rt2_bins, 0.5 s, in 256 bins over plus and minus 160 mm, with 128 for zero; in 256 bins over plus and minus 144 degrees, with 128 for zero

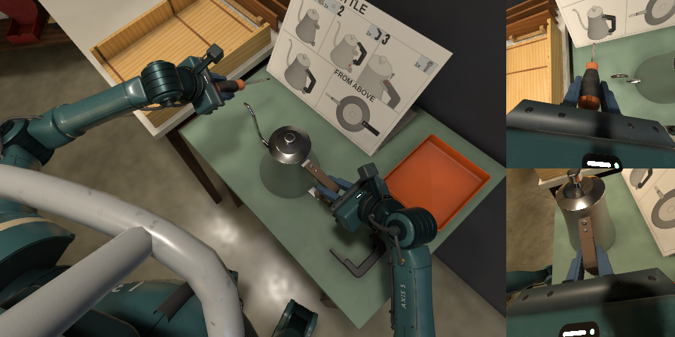R 437 -80 122, 32 72 -61, 92 -40 0, 22. L 546 219 198, 62 -11 -77, -60 -71 -38, 33. Base. Camera 181 -96 782, 32 26 -91, 42 -90 -11

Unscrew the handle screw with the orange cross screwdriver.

0 128 128 128 128 128 128 255 118 87 190 162 140 100 255 128 128 128
